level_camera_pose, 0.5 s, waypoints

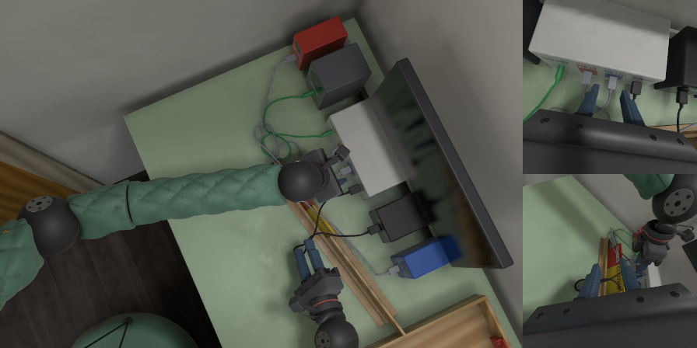R 116 1210 23, -26 40 88, 44 -76 48, 34. L 200 1262 205, 50 83 23, 41 0 -91, 39. Base. Camera 2133, 2 99 16, 100 -2 0
R529803256474540588544424548034 L550816301550583523541500409039 B500500500

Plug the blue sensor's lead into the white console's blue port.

R553803238473565571566458563034 L533796319564575516526499403039
